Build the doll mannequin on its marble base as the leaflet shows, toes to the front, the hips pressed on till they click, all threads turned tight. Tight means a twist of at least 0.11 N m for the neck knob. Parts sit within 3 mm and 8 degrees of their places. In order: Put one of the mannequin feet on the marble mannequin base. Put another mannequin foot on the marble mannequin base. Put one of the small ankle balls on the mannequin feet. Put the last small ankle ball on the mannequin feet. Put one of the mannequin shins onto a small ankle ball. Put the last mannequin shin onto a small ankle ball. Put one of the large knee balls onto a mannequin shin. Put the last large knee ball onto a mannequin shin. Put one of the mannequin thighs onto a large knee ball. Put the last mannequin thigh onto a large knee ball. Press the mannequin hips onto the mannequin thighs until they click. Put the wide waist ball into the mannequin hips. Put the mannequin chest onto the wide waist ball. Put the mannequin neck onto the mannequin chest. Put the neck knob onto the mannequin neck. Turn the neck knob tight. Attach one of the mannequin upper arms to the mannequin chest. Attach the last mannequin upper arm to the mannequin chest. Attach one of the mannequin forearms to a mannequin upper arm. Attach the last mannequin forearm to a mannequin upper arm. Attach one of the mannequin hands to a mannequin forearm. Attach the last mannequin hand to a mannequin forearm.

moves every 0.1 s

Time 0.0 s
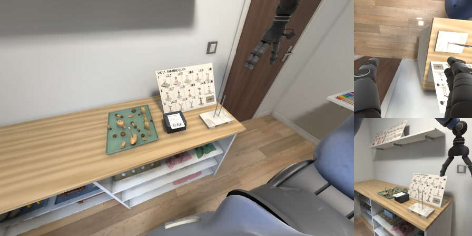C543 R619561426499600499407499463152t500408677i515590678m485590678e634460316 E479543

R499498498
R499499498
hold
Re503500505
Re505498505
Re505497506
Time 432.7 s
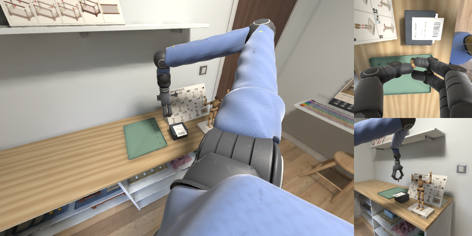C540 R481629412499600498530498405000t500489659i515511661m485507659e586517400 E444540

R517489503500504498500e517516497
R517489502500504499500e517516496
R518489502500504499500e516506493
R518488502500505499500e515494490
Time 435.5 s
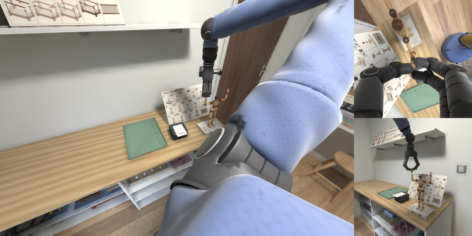C540 R546599426505600499489500401000t500489659i515511661m485507659e615475352 E444540

R500502498
R500501498
R500501498
hold
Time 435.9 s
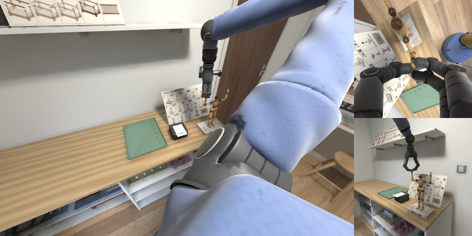C540 R546601425505600499490500401000t500489659i515510661m485507659e615476353 E444540

R501500499
hold
R500498498
hold
hold
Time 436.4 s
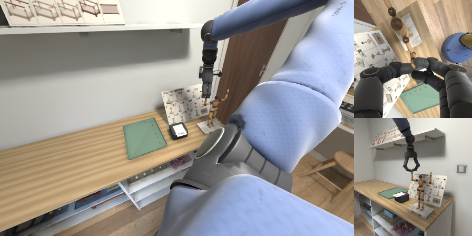C540 R546601425505600499489500401000t500489659i515510661m485507659e615476353 E444540

hold
R500501499501500501500
R500503499502501502500i500496498
R500502498502501502500t500501500i500499499
Rt500499500i500501500m500501500
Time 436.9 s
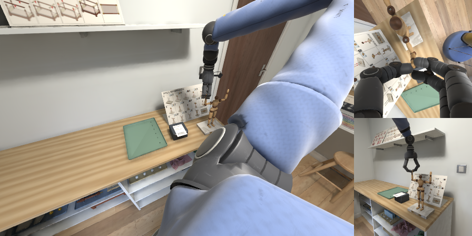C540 R546602425503600501489502401000t500489659i515511661m485507659e617477351 E444540

Rt500497500i500502500m500503500
Rt500496500i500504500m500504500
Rt500495500i500505500m500505500
Rt500494500i500505500m500507501
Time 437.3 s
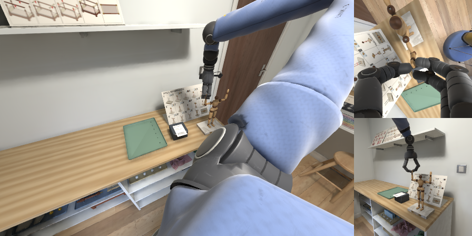C540 R546602426503600502489502401004t500485659i515514661m485511659e617477351 E444540

Rt500496499
Ri500502499
Rm500502500
Ri500500499
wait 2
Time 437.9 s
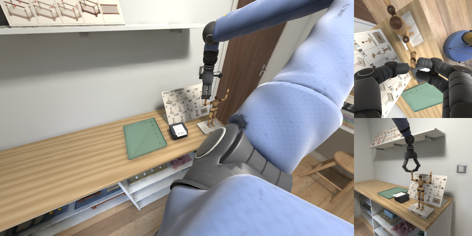C540 R546602426503600502489502401013t500481658i515517660m485517660e617477351 E444540

R500487499
R498474497
R490467488
R480468478
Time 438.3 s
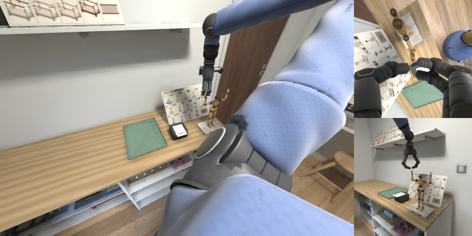C540 R544593424503600502489502401013t500481658i515517660m485517660e617473348 E444540

R472475470
R468483466
R466488464
R466489465
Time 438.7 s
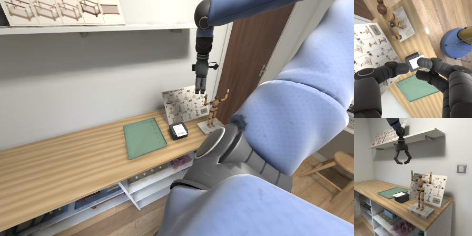C540 R531585410503600503489503401013t500481658i515517660m485517660e615470346 E444540

R472491470
R479494477
R489496486
R497498495
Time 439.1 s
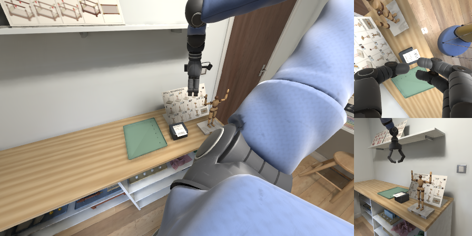C540 R522582401504600502489503401013t500481658i515517660m485517660e613468347 E444540

hold
hold
hold
hold
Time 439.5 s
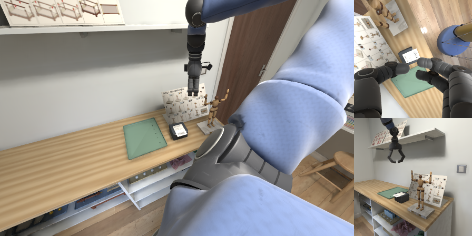C540 R522582401503600502489502401013t500481658i515517660m485517660e613468347 E444540

hold
hold
hold
hold
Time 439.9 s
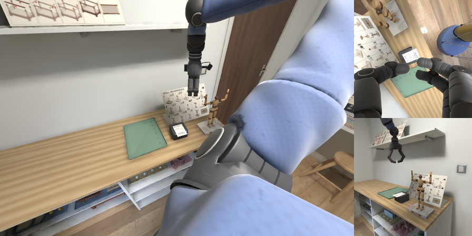C540 R522582401503600502489502401013t500481658i515517660m485517660e613468347 E444540

hold
hold
hold
hold
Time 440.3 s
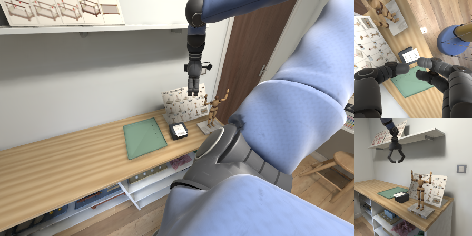C540 R522582401503600502489502401013t500481658i515517660m485517660e613468347 E444540

done
